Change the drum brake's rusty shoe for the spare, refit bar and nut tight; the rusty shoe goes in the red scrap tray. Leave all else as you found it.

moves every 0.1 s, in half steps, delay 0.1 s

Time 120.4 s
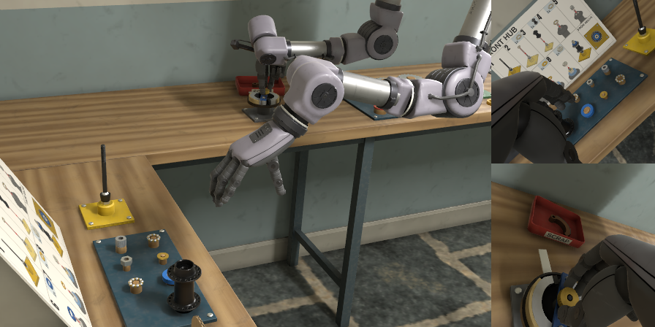C525 R517667728500600500530500595020t515529624i522565625m505564625r488542556l472539551e591621708 L507643519500600500597500524096t515512623i526395624m505394625r484394622l460398603e602607561

Rt501505499i500498499m500498499r500501500
Rt500499500i500501500m500501500r500499500l500499500
R500500502500494500500r500499500l500499500
R500500500500476500500i500501500m500501500
R502500500500452500500t500500499i500501500m500501500
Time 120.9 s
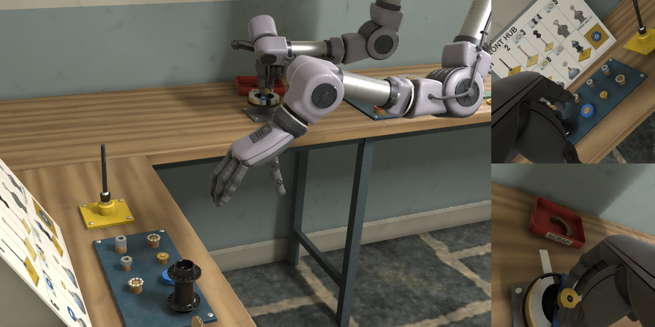C525 R517667729501600500527499596024t515526624i522566625m505566625r488542556l472539551e591621708 L507643519500600500597500523096t515512623i526395624m505394625r484394622l460398603e602607561

R502500500500424500500t500498500i500503500m500503500
R502500500498404500500t500495500i500505500m500505500r500499503l500499502
R502500500498394500500t500495500i500504500r500499505l500499504
R502500502500392502500t500497500r500500507l500500506
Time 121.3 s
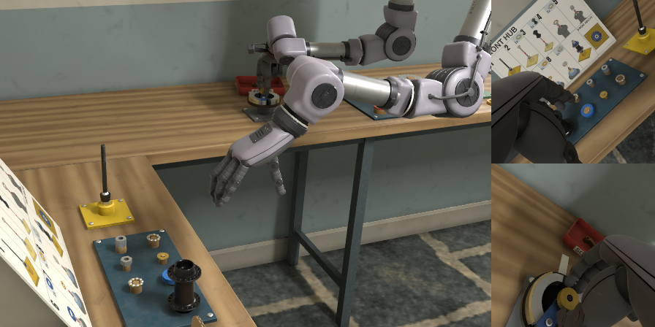C525 R518667729501600500463501593033t515522624i523571625m505570625r488541558l473538553e608621712 L507643519500600500597500523096t515512623i526395624m505394625r484394622l460398603e602607561

R500500502500390502500t501500500r500499506l500499505
R500500500498392500500t500501500r500499505l500499504
R500498500498392500500
R500498500498388502500l500500502
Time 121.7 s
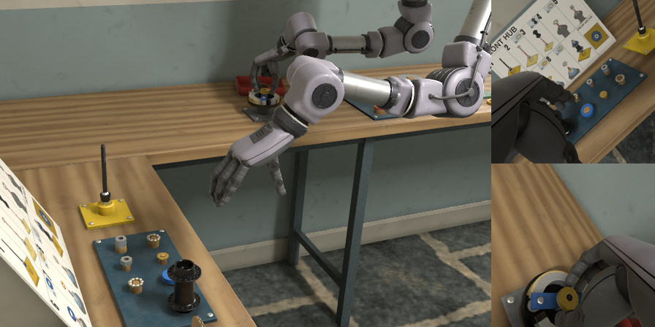C525 R518667729502600501409501541034t515522624i523571625m505571625r489540565l473537558e621617729 L507643519500600500597500523096t515512623i526395624m505394625r484394622l460398603e602607561

R502500502498388502500r500500501l500500501
R500500502496390500500
R498498500496392500500
R498498500496388500500
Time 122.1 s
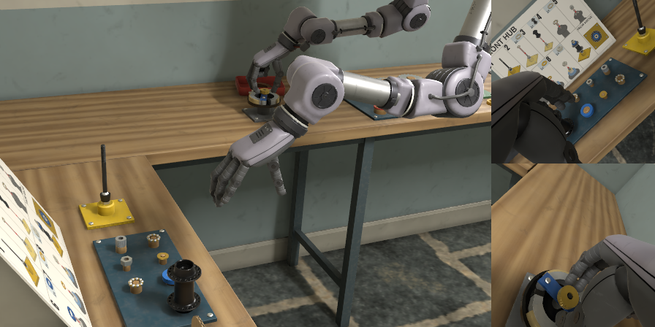C525 R518667729501600501407501464034t515522624i523571625m505571625r489540566l473537559e618606756 L507643519500600500597500523096t515512623i526395624m505394625r484394622l460398603e602607561

R500498500498392498500
R500498502498390498500
R498496500496392498500
R498498500496390498500
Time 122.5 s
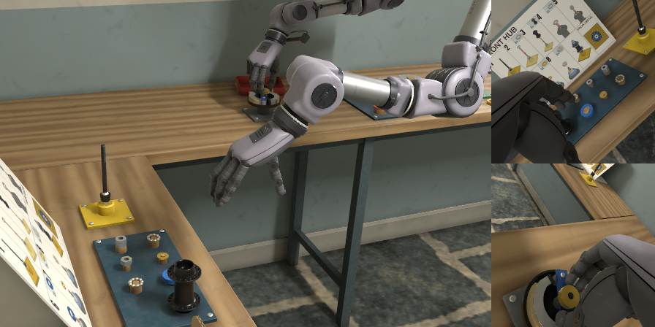C525 R518667729500600502449502414034t515522624i523571625m505571625r489540566l473537559e606598767 L507643519500600500597500524096t515512623i526395624m505394625r484394622l460398603e602607561

R498498498496390498500
R498498498498388498500
R498498498498390498500
R498498498498396498500
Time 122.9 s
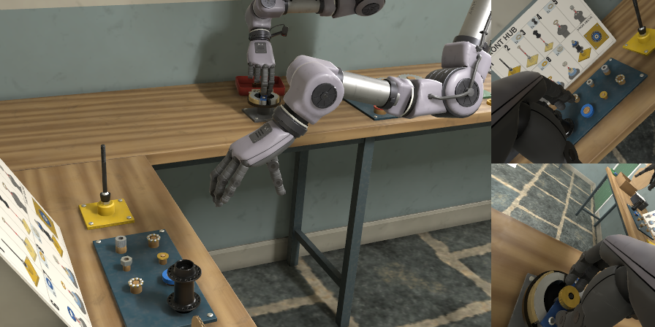C525 R518667729499600501533501406034t515523624i523571625m505571625r489540566l473537559e585605756 L507643519500600500597500524096t515512623i526395624m505394625r484394622l460398603e602607561

R500498498500432496500
R500498498
hold
hold
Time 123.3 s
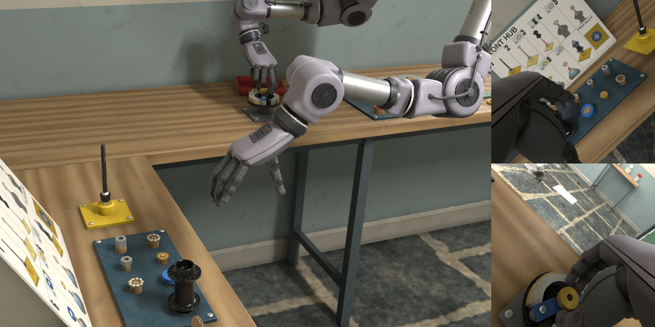C525 R517667729500600500559500420034t515523624i523571625m505571625r489540566l473537559e579608748 L507643519500600500597500523096t515512623i526395624m505394625r484394622l460398603e602607561

R500500500t500501500m500498500
Rt500504500i500496500m500495500
R500500500500502500500m500495500
Rt500504500m500495500
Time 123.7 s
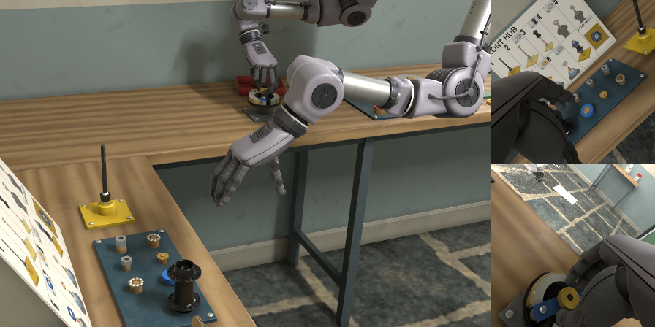C525 R518667729501600501559500419029t515525624i522569625m505568625r489540566l473537559e579608748 L507643519500600500597500524096t515512623i526395624m505394625r484394622l460398603e602607561

Rt500504500i500496500m500495500
R500500502500504500500m500500499
R500500502500524500500t500499500i500499500m500500499
R500500502500548500500t501506498i500498499m500495498r500500499l500500499
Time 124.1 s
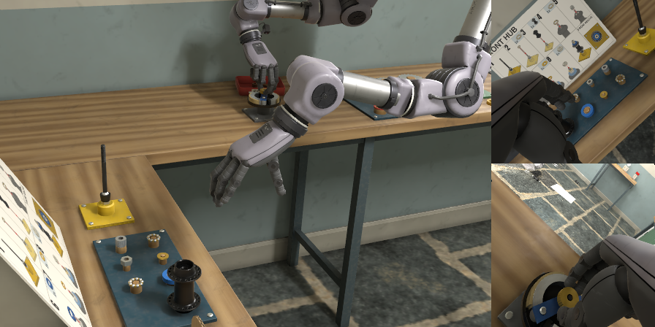C525 R517667729501600501556500417024t515528624i522567625m505566625r489540566l473537559e579608749 L507643519500600500597500524096t515512623i526395624m505394625r484394622l460398603e602607561

R502500502500576502500t501512497i500495499m500492498r500500497l500500497
R500500502500596502500t502518495i499492498m500489497
R500500502500608502500r500500497l500500497
R500500500500608502500t502515495m500489496r500500497l500500498
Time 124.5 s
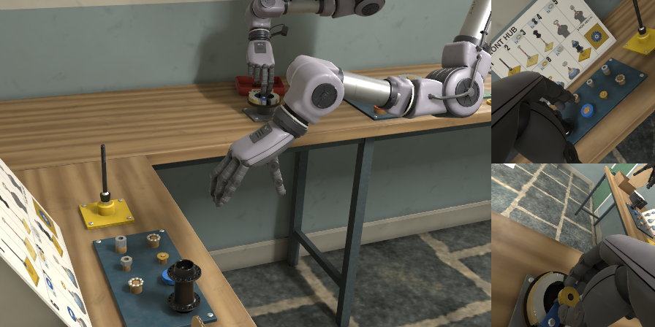C525 R518667729501600501503501400021t515530624i522566625m505566625r489540563l473537557e589603761 L507643519500600500597500523096t515512623i526395624m505394625r484394622l460398603e602607561

R500500500500608502500i499492498l500500498
R500500500500608502500r500500497l500500498
R500500500500608502500l500501498
R500500500500610504500t501515496r500501497l500501498
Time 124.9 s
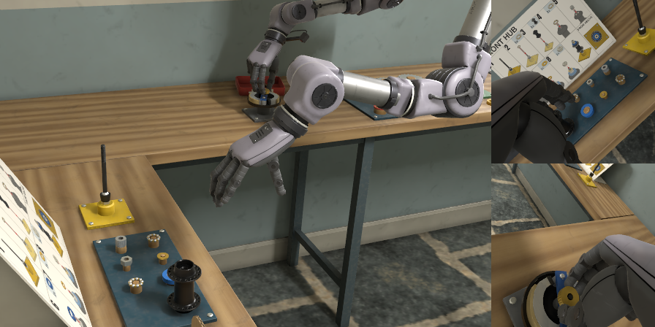C525 R518667729502600500426501433021t516530624i522566625m505565625r489540559l473538554e610599766 L507643519500600500597500524096t515512623i526395624m505394625r484394622l460398603e602607561

R500500500502610504500
R498500500502608502500
R498500500502610500500t500515495r500501498l500501499
R498500502502610500500
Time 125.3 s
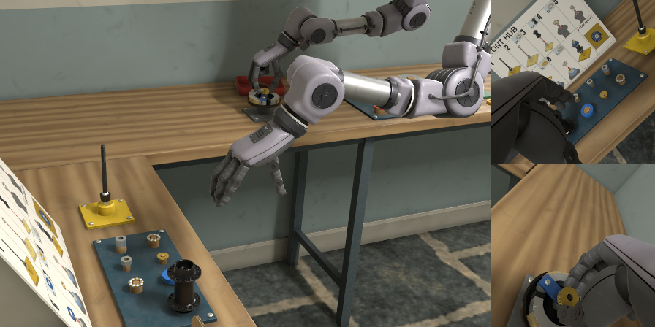C525 R518667729501600499400501504021t515529624i522566625m505564625r488541557l473539552e622612743 L507643519500600500597500524096t515512623i526395624m505394625r484394622l460398603e602607561

R498500502502608500500
R500500502504608500500t501516495m500491497r500501499l500501499
R500500502504610500500
R500500502502608500500t501515496i500494498m500492497r500501500
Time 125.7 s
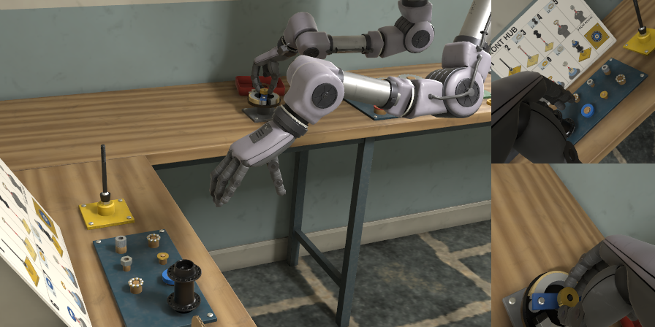C525 R518667728500600499425501566021t515529624i522565625m505564625r488542555l472540551e619619724 L507643519500600500597500524096t515512623i526395624m505394625r484394622l460398603e602607561

R500500502502608500500t501517495m500491496
R500500502502608498500t501515496m500492497
R500500502502608498500t501517495m500491496
R500500502502602498500
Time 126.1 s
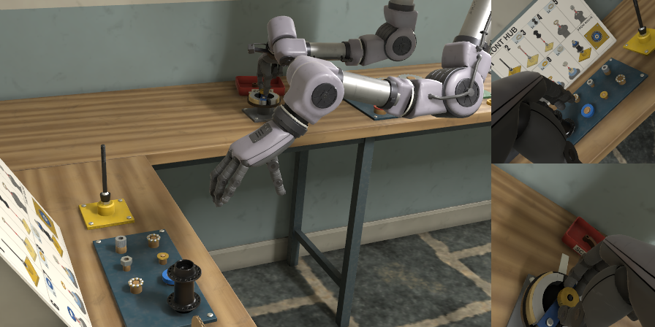C525 R517667728500600499492501600021t515529624i522565625m505564625r488543556l472540551e604621710 L507643519500600500597500524096t515512623i526395624m505394625r484394622l460398603e602607561

R500498502502566498500
R500498502500526498500
hold
R502498502500500500500
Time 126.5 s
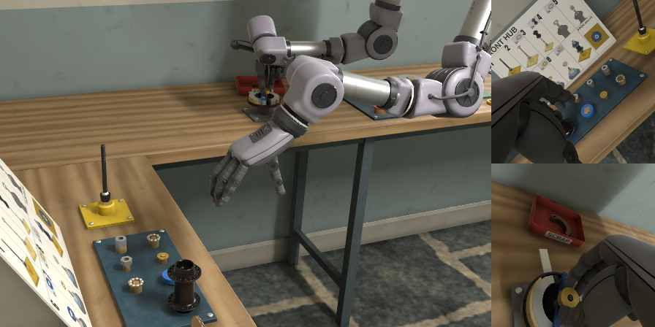C525 R517667728501600500531500595021t514529624i522565625m505564625r488543556l472540551e591621708 L507643519500600500597500523096t515512623i526395624m505394625r484394622l460398603e602607561

Rt502513497i500495499m500493498
R502500502t501504499i500498500m500498499
Rt500499500i500501500m500501500
R502500502500498500500
R500500500500494500500i500501500m500501500
R500500500500476500500t500500499i500501500m500501500
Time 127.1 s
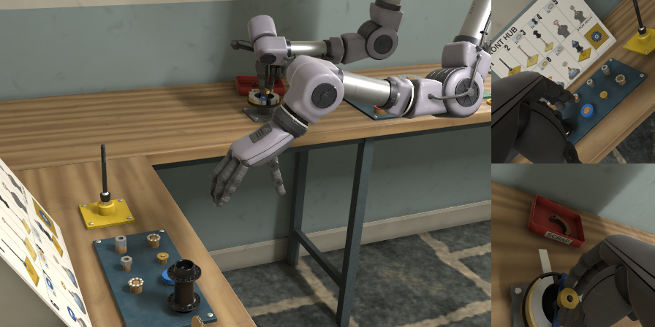C525 R517667729500600500530500595024t514526624i522566625m505565625r488543556l472540551e591621708 L507643519500600500597500523096t515512623i526395624m505394625r484394622l460398603e602607561

R500500500500452500500t500498500i500503500m500503500
R502500500500426500500t500497500i500504500m500504500
R502500500500406500500t499497500i500502500m500503500
R502500500500398500500t500498500i500501500m500503500r500499503l500499502
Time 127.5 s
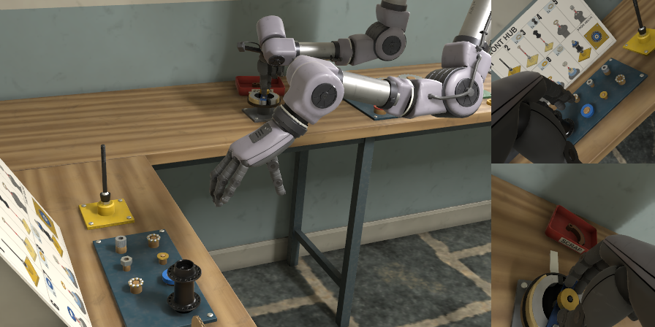C525 R517667729501600500491500600030t514524624i522569625m505569625r488543556l472540551e603621710 L507643519500600500597500523096t515512623i526395624m505394625r484394622l460398603e602607561

R502500500498398502500i500501500r500499505l501498505
R500500502498398502500t501500500r500499505l501498506
R500500502498398502500r500499505l500499505
R500500500498394500500r500499505l500500504
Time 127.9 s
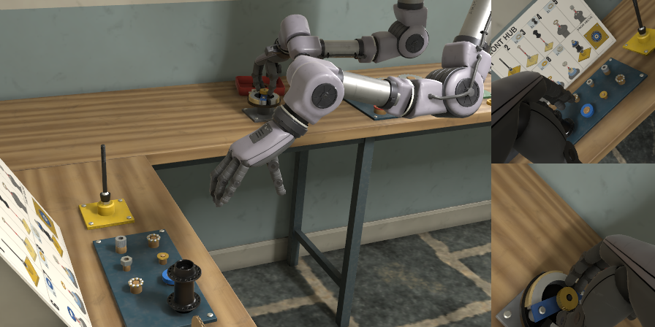C525 R518667729501600500435501576033t514523624i523570625m505571625r488542560l473538555e615620718 L507643519500600500597500523096t515512623i526395624m505394625r484394622l460398603e602607561

R500498500498398500500r500499504l500500502
R500498500498398502500
R500498500498396502500
R500498500498396500500i500501501
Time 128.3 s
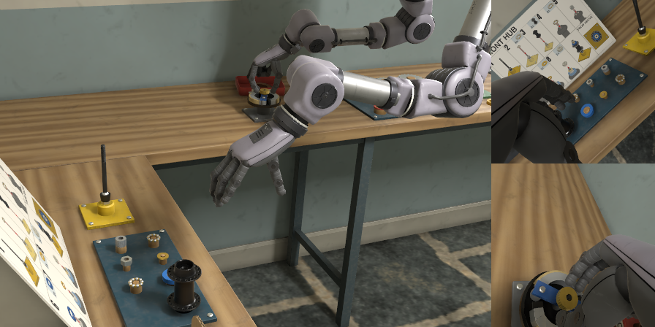C525 R518667729501600501401501513033t515523624i523570625m505571625r489541565l473538559e622614739 L507643519500600500597500523096t515512623i526395624m505394625r484394622l460398603e602607561

R498498502496398500500t500499501
R498500500496398500500
R500498502496402500500
R500496500496438500500
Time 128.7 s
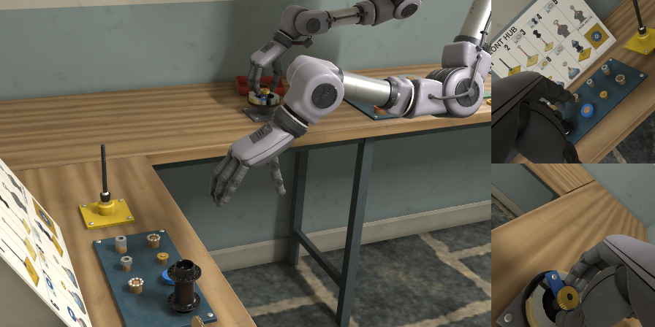C525 R518667729500600501418501443034t514522625i523572626m505571625r489540565l473538559e614602763 L507643519500600500597500523096t515512623i526395624m505394625r484394622l460398603e602607561

R498496500498474500500
R502500498
hold
Rt501504500i500496500m500498500
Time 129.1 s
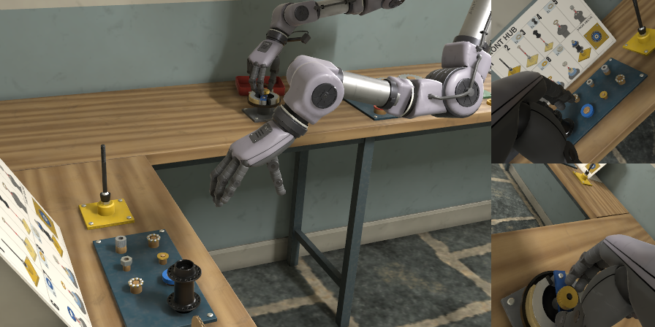C525 R518667729500600500437500422034t514522625i523572626m505571625r489540565l473538559e607598768 L507643519500600500597500523096t515512623i526395624m505394625r484394622l460398603e602607561

Rt501507500i499493500m500495500
R500502500500502498500i499493500m500495500
Rt500506500i499493500m500495500
R500502500500502500500t500501500i500498499m500495500
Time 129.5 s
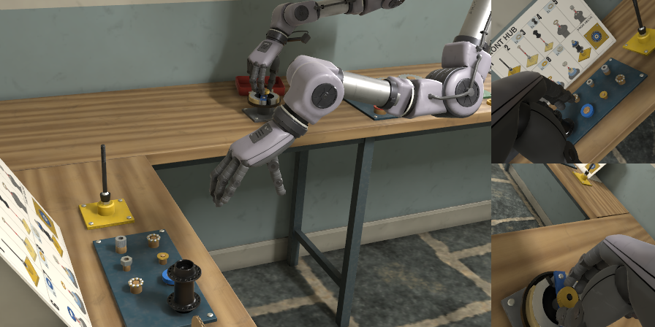C525 R518667729500600500437500422024t515527625i522567626m505567625r489540565l473538559e607598768 L507643519500600500597500524096t515512623i526395624m505394625r484394622l460398603e602607561

Rm500495500
R502502502500502500500t500508498i499492498m500497499
Rt501519494i499486497m500493497r500500498l500500498
R502502502500506500500t503529489i498482495m500488494r500500497
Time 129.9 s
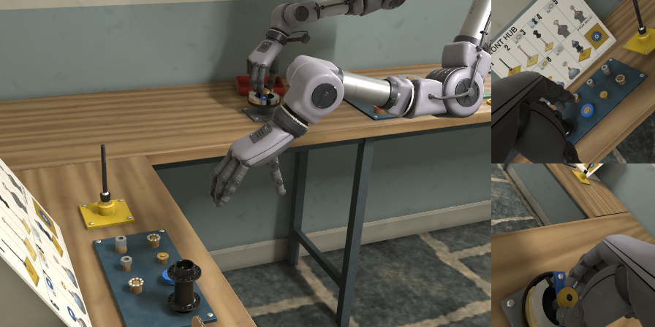C525 R518667729500600500436500423022t515528625i522566626m505564626r489540565l473538559e608598768 L507643519500600500597500524096t515512623i526395624m505394625r484394622l460398603e602607561

R500500502500524500500t504530489i498481494m500487494l500500497
R500500500500548500500t504529489r500500497
R500502500500576500500r500500497l500500498
R500502500502594500500t503521493i499485495m500491496l500500498
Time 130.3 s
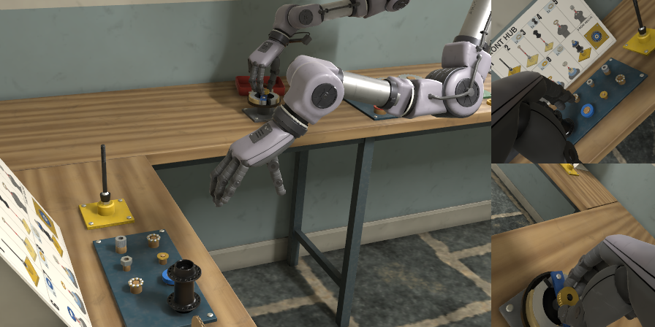C525 R518667729501600500424500435020t514529624i522565626m505564625r489541562l473538556e611600765 L507643519500600500597500523096t515512623i526395624m505394625r484394622l460398603e602607561

R500502500502604500500t503523492i499484495r500501497l500500498
R500502500502608500500t504526490i499483494m500489495l500501498
R500502500502608500500t504529489i498482494m500488495r500501497l500501498
R500500500502606500500l500501498
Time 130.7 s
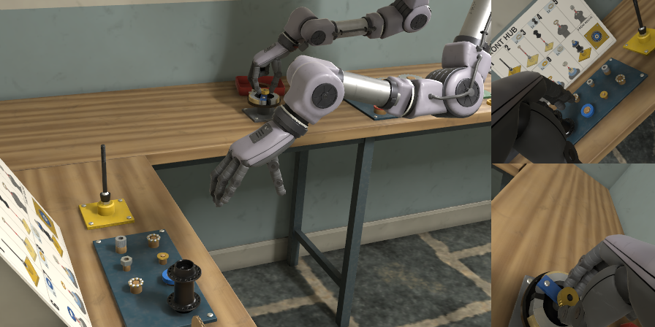C525 R518667729501600499400501500020t514529624i522565626m505564625r488541558l473538554e622611745 L507643519500600500597500524096t515512623i526395624m505394625r484394622l460398603e602607561

R500500500504590500500r500501498
R500500502504570500500t505529489l500501499
R500500502502560498500t507527490i499484494m500489495r500501499l500501499
R502500502500558498500t509529489i499483494m500487494
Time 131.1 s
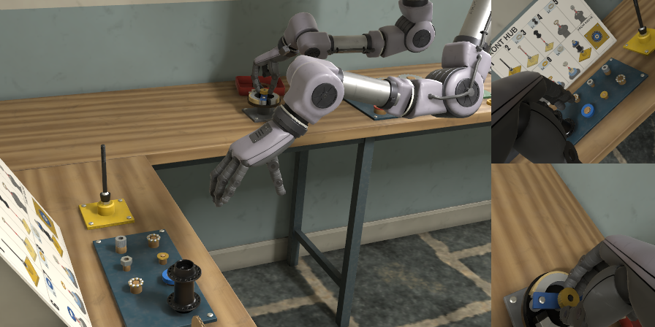C525 R518667728500600500422500563020t511529624i522564626m505564625r488543556l472539551e618619721 L507643519500600500597500524096t515512623i526395624m505394625r484394622l460398603e602607561

R502500502502558498500
R502500502502558500500
R502500502502560500500t510530488
R502500502500556498500
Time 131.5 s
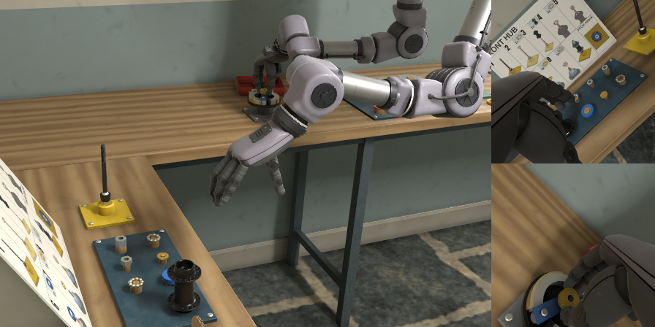C525 R517667728500600500449500586019t511529624i522564626m505564625r488543556l472540551e612621714 L507643519500600500597500524096t515512623i526395624m505394625r484394622l460398603e602607561

R500500500500536498500t508527490i499484495m500490496
Rt505523492i499485495m500492496
Rt506525491i499483495m500491496
Rt506528489i498482494m500489495
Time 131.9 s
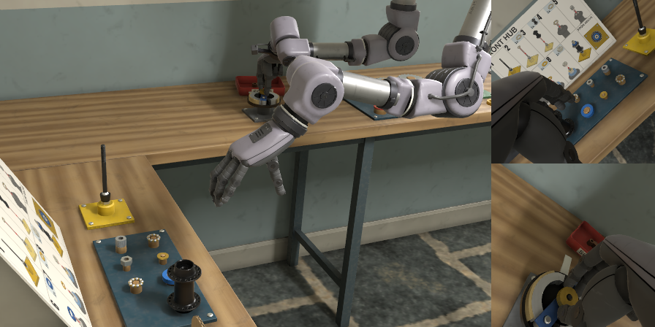C525 R518667728501600500474500596020t515529625i522565626m505563625r488543555l472540551e606621710 L507643519500600500597500523096t515512623i526395624m505394625r484394622l460398603e602607561

R500500502500504500500t506530488i498481493
R500500502500524500500
R498500502500544500500
R498500500500550500500
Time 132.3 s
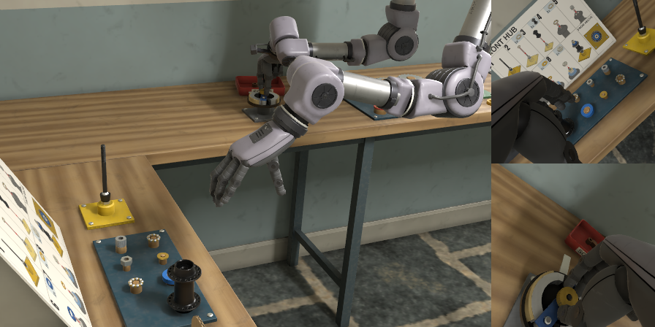C525 R518667729500600500484500599020t515529625i522564626m505563625r488543555l472540551e602621709 L507643519500600500597500524096t515512623i526395624m505394625r484394622l460398603e602607561

R500500500500546500500
R500500502500544500500
R500500502502540498500
R500500500502526498500
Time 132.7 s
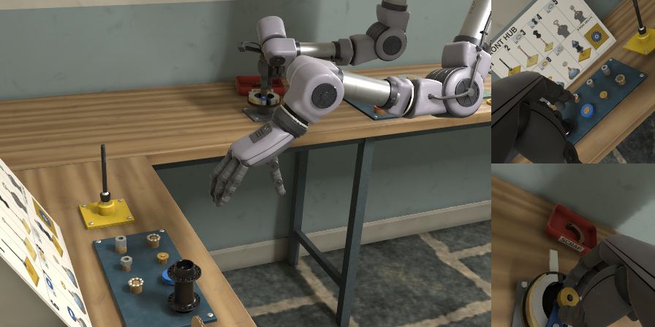C525 R518667729500600500513500599020t514529624i522564626m505563625r488543555l472540551e596621708 L507643519500600500597500524096t515512623i526395624m505394625r484394622l460398603e602607561

hold
hold
Rt510530488i498483494m500488495
hold
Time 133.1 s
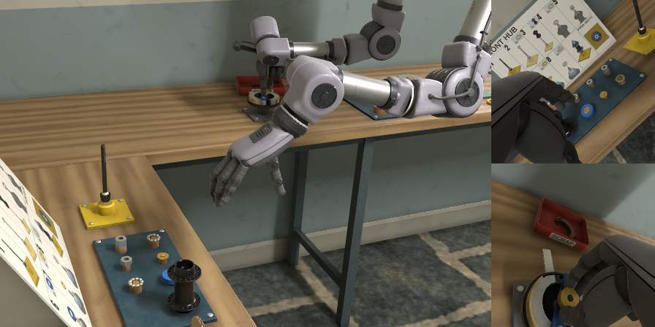C525 R517667729500600500523500597020t513529624i522564626m505564625r488543555l472540551e593621708 L507643519500600500597500523096t515512623i526395624m505394625r484394622l460398603e602607561

Rt505516496i499491498m500494498
Rt499500500i500499500m500499500
R502500502500500500500t499499500i500501500m500501500
hold
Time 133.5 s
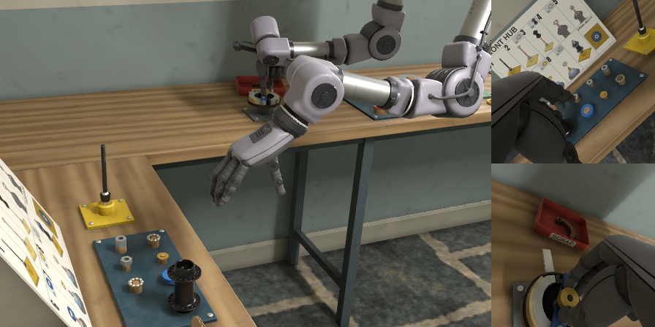C525 R517667729501600500523499597022t512527625i522565626m505565625r488543555l472540551e593621708 L507643519500600500597500523096t515512623i526395624m505394625r484394622l460398603e602607561

Rt501500500i500501500m500501500
R500500500i500501500m500502500
R500496500t501496500i500505500m500505500r500500501
R500490500t502493499i501508499m500508500r500498505l500499504
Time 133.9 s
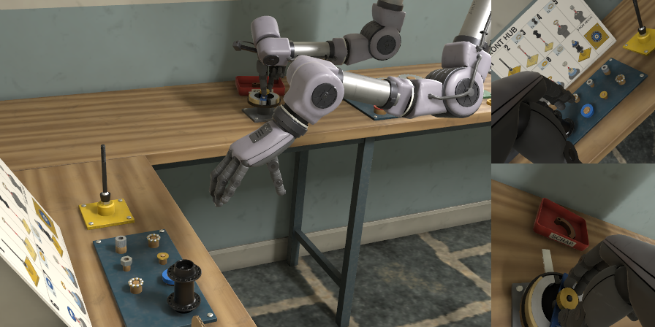C525 R518667729501600500523500597025t512526625i522566626m505566625r488543556l472540551e593621708 L507643519500600500597500523096t515512623i526395624m505394625r484394622l460398603e602607561

R500484500t502490499i501509499m500510500r500497506
R500480500t502491499i501510499m500511500r500498507l500499505
R500468498500492500500t501491500i501510500m500512500r500499505l500499504
R502448492500478500500t500490500i501510500m500512500r500500504l500499504
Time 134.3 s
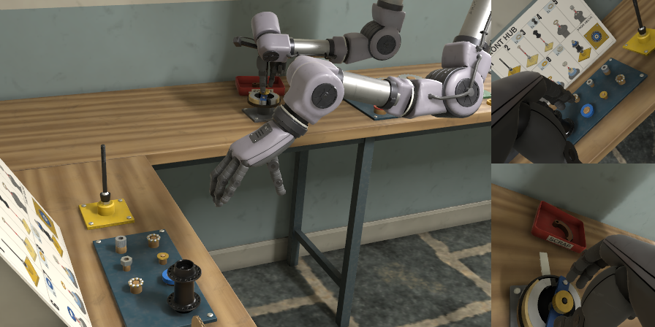C525 R518662729500600500521500598051t515514624i523580625m505581625r489540564l473538556e593621708 L507643519500600500597500523096t515512623i526395624m505394625r484394622l460398603e602607561

R506426486498464500500t500489500i501510500m500511500
R508408482498454500500t500492500i501508500
R508408484500454500500m500503500
R506418486500460500500
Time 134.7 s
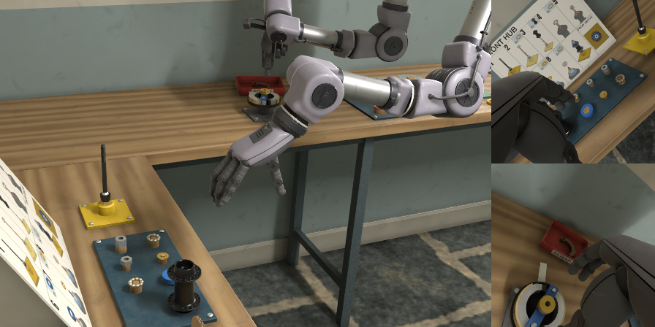C525 R519647726500600500496500600071t515504624i524590625m505591625r489540566l473538559e597621706 L507643519500600500597500523096t515512623i526395624m505394625r484394622l460398603e602607561

R504446490500474500500
R502474494500488500500
R500494498
hold
